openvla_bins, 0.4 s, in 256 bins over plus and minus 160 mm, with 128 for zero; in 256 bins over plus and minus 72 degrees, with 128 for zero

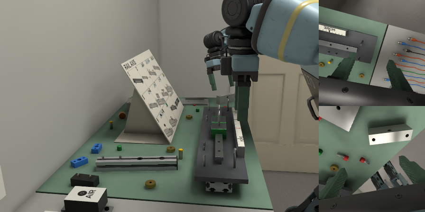R 286 -91 1383, 21 98 4, 79 -19 58, 108. L 175 8 663, 3 96 29, -16 29 -94, 65. Base. Camera 1268, -3 -96 -28

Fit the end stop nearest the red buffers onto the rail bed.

138 124 177 125 139 129 251 128 128 128 128 128 128 150 128 128 128
